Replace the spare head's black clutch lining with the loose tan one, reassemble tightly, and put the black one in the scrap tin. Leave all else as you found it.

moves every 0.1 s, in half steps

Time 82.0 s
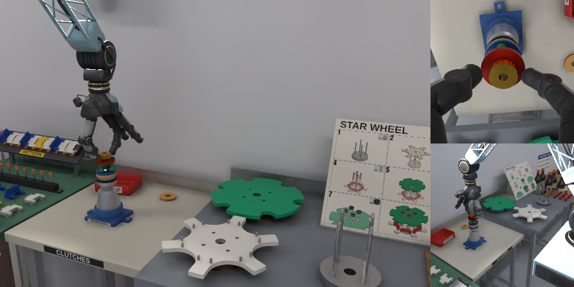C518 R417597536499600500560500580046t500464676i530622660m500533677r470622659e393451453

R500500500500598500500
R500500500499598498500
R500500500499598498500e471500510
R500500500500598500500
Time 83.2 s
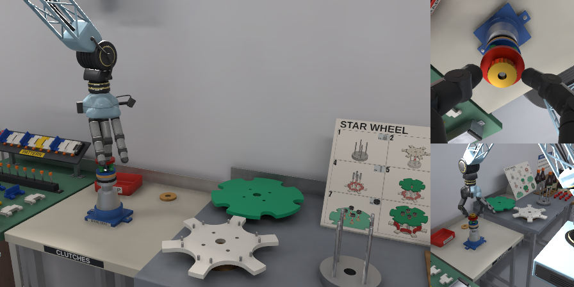C518 R417597536499600500536500407046t500464676i530622660m500533677r470622659e373452460

R500500500500604500500t500501500i500503497m500500501r500503497
R498500501499602498500t500505500m500496500
R500500500499600498500t500508500m500492500
R500500500500574500500t500511500m500489500r500503497
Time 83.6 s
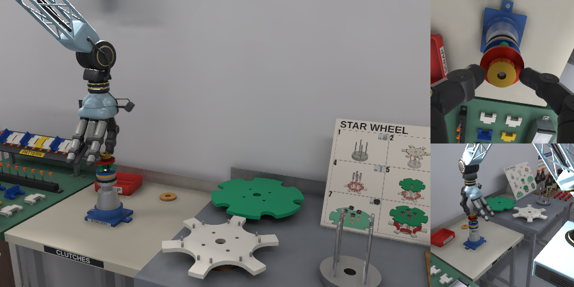C518 R417597536500600500466500406036t500469676i530621660m500529678r470622660e365454464

Rt500501500m500498500r500503497
R502500499500508500500t500503499i500502498m500495498r500501499
Rt500507498i500498501m500488496r500498502
Rt500511497i500494505m500484495r500494505
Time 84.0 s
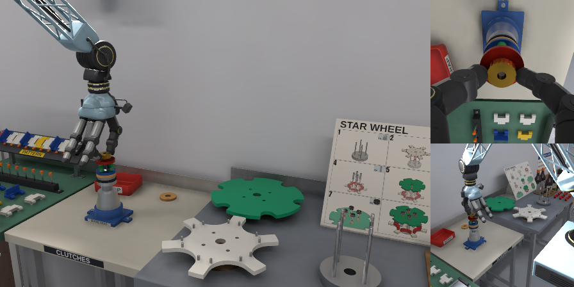C518 R417597536500600500459500409031t500471675i530617663m500525677r470619662e363455464

Rt500510497i500493505r500492506
R500500500500498500500t500512496i500494504m500484495r500492506
R500500500500470500500i500496503r500494505
R500498500500432500500t500511497i500499501r500494504
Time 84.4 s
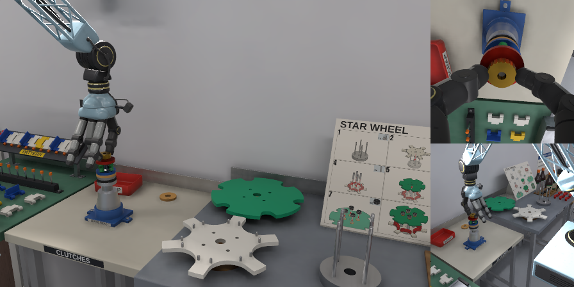C518 R417597536500600500472500404030t500472675i530607671m500525677r470611668e364455464

R500498500500404500500r500496503
R500498500500396500500
R500500500500396500500
R500500500500398500500
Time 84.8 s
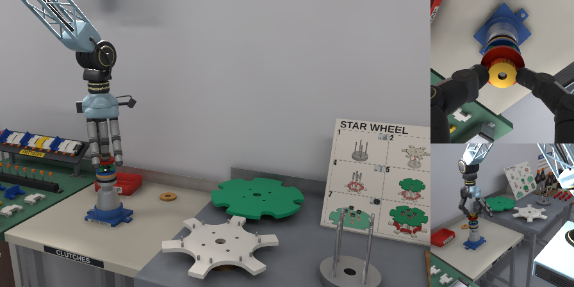C518 R417597536500600500534500406030t500473675i530608670m500525677r470607671e371453461

R500498500500398500500
R500500500500398500500
R500500500500396500500
R500500500500398500500e543494483
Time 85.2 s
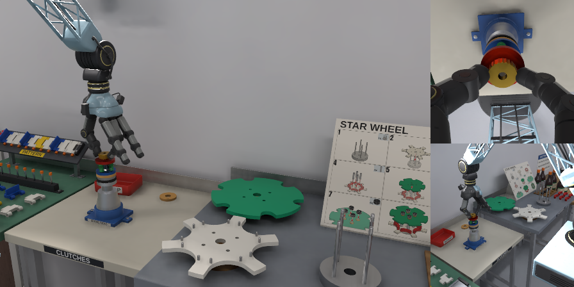C518 R417597536500600500588500452030t500473675i530608670m500526677r470607671e378451458

R501500502500400500500
R501500502500402500500
R499500503500402500500
R498500501498402501500
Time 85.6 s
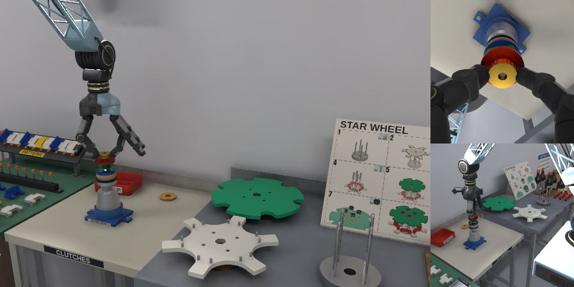C518 R417597536501600500596499529030t500473675i530608670m500526677r470607671e386450455

R498500501499402503500
R499500503501402502500
R498500501500400500500
R498500501500400500500
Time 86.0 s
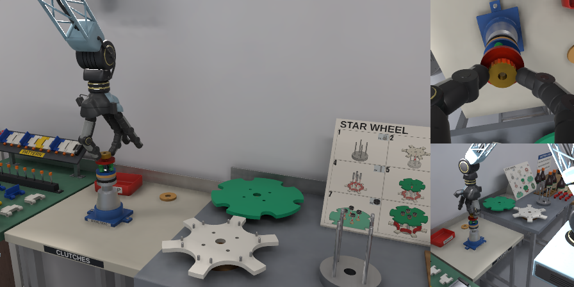C518 R418597536501600500555499584030t500473675i530608670m500526677r470607671e393450453

R496500502498402501500
R498500501498400501500
R496500502500398500500
R496500502500398500500
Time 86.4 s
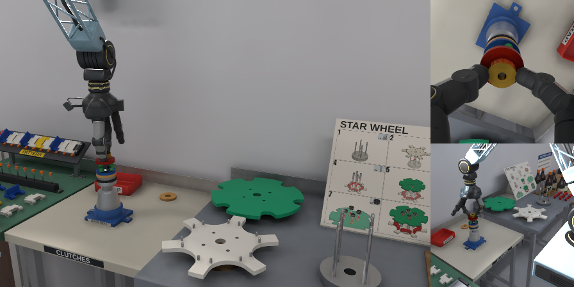C518 R418597537500600501487500599030t500472676i530608670m500525677r470607671e399451451

R498502501498398501500
R497502499498398501500
R497500499498396501500
R497500499500396500500
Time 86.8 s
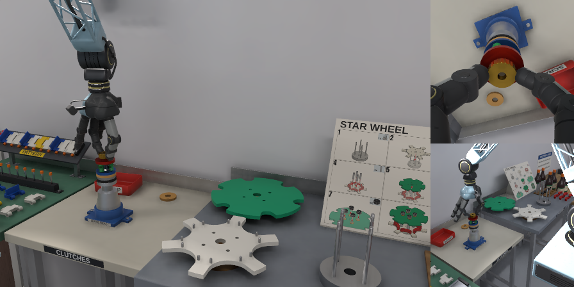C518 R417596537500600500424500565030t500472676i530608670m500525677r470607671e407452449

R497502499500398500500
R497502499500398500500e547514488
R499502498498398501500
R500502500498398501500
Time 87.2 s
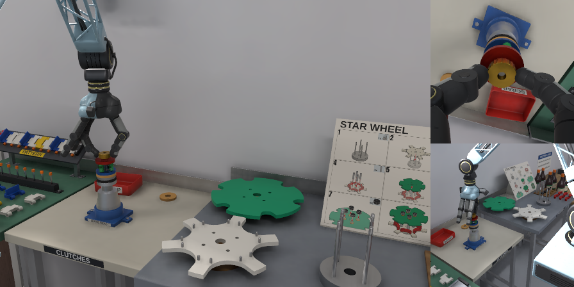C518 R417596537500600500400500498030t500472676i530608670m500525677r470607671e416455446

R500502500500416500500t500506498m500491497
R500502500500454500500t500501500m500499500
R500502500500486500500t500499500m500501500
hold
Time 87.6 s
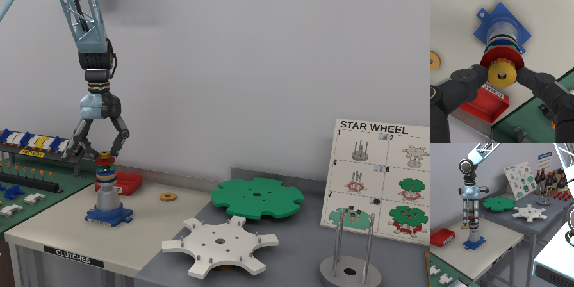C518 R417597537500600500405500469033t500471676i530608670m500527678r470607671e421456445

Rt500499500
Rt500498500m500501500
Rt500495500m500504500
Rt500493500i500508494m500507500r500508494
Rt500495500r500507495
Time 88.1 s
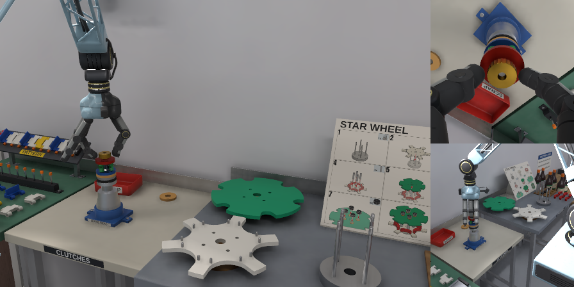C518 R417597537500600500405500469040t500467676i530609669m500530678r470608670e421457445

Rr500513490
Ri500509493m500501500r500510492
Ri500509493
Rr500505496
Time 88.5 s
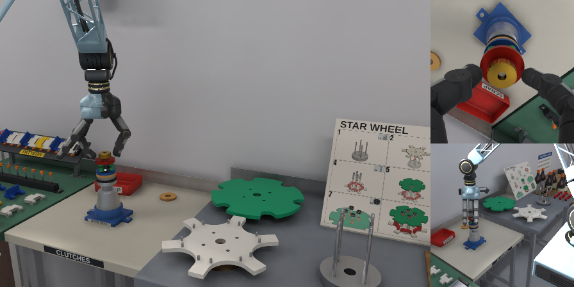C518 R417597537500600500405500469046t500464676i530620661m500534678r470616665e421457445

Ri500504496r500505496
hold
R500500500500504500500i500503497r500505496
R500500500500536500500i500505496r500505495
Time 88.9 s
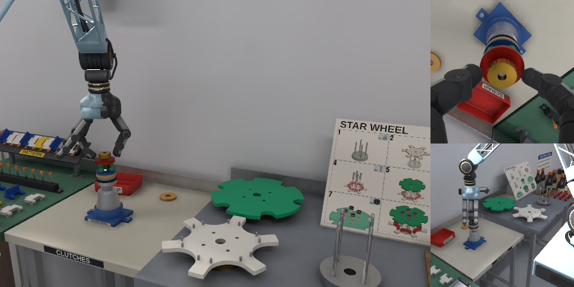C518 R417597537500600500404500472046t500464676i530621660m500534678r470621660e421457445

R500500500500574500500r500504496
R500500500500598500500r500504496
R499498498500602500500i500501499
R502500499500602500500
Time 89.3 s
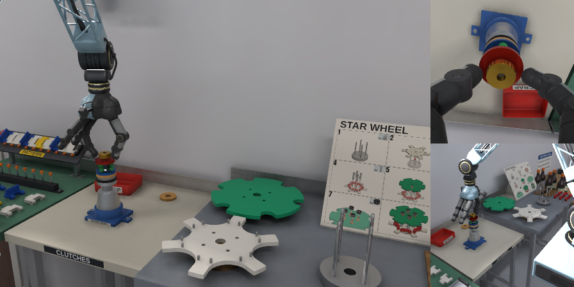C518 R417597537500600500404500530046t500464676i530625656m500534678r470621660e413454447

R500500500500602500500
R500500500500604500500
R499498498500604500500
R499498498500602500500
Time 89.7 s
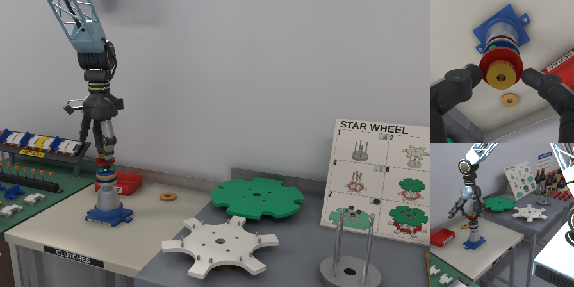C518 R417597537500600500457500590046t500464676i530625657m500534678r470621660e405452450

R500500500500602500500
R500500500500602500500
R500500500500602500500
R499500498502602499500
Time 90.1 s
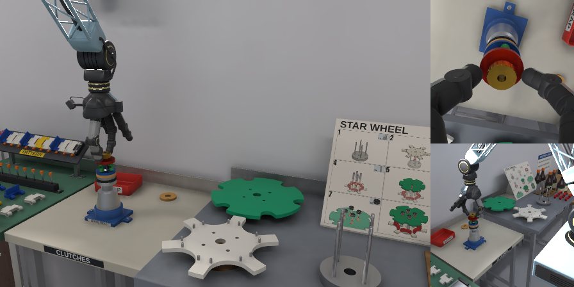C518 R417597537499600500528500596046t500464676i530625657m500534678r470621660e397451452

R500500500502602499500
R500500500500600500500
R500498500500598500500
R500500500500598500500
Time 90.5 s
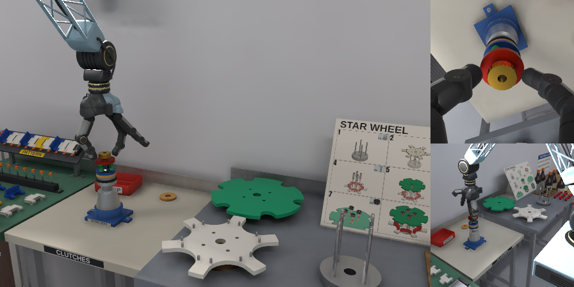C518 R417597537500600500584500555046t500464676i530625657m500534678r470621660e390451454

R499500498500598500500
R499500498500598500500
R500500500500600500500e471502510
R500500500500602500500
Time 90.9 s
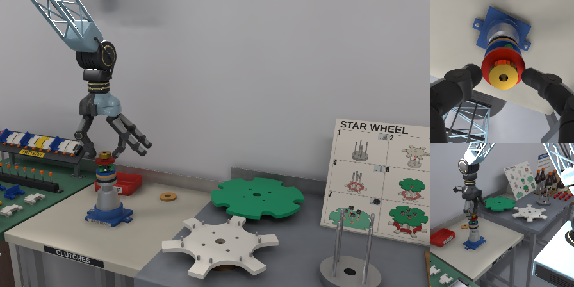C518 R417597537500600500599500487046t500464676i530625657m500534678r470621660e383451457

R502500499500602500500
R500500500500602500500
R500500500500602500500
R500500500500602500500
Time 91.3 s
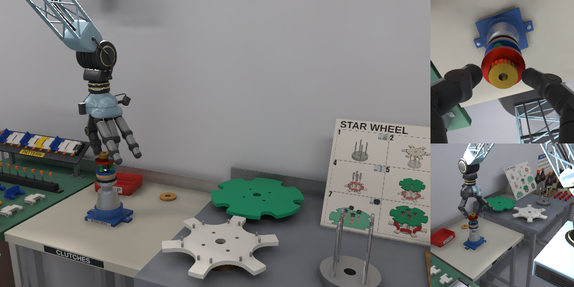C518 R417597537500600500566500424046t500464676i530625657m500534678r470621660e377452459

R500500500500602500500
R499500498500602500500
R500500500500602500500t500502500m500499500r500504497
R500500500500602500500t500506500m500495500
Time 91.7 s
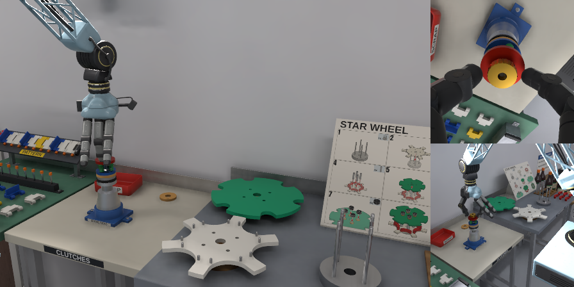C518 R417597537499600501499501400045t500465676i530625657m500533678r470623659e369453462

R500500500500600500500t500509500m500492500
R499500498499570498500t500511500m500489500
R500500500499532498500t500502500i500499501m500497500
Rt500505498i500496504m500493498r500496503
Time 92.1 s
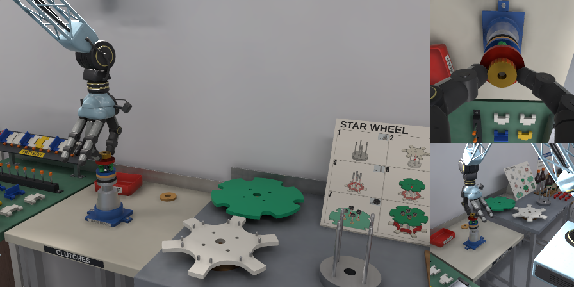C518 R417597537500600500459500409033t500471676i530625657m500527678r470624657e363455465

Rt500509496i500493506m500487495r500493506
Rt500511496i500492507m500485495r500493506
R502500499500484500500t500512497i500490508m500484495r500492506
R502498499500448500500t500512497i500492506m500484495r500492506
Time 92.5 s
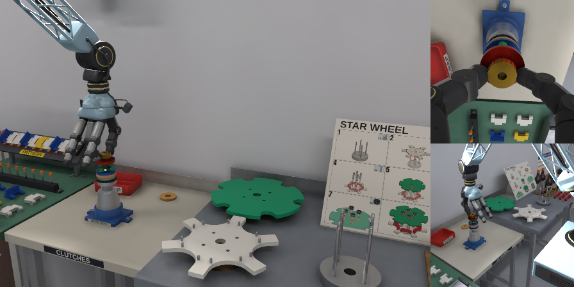C518 R417597537500600500466500406030t500472675i530615666m500525677r470616664e363455465

R502498499500414500500i500493505r500492506
R502500499500398500500r500492505
R502500499500396500500i500497502r500492505
R502500499500396500500i500497502r500492505
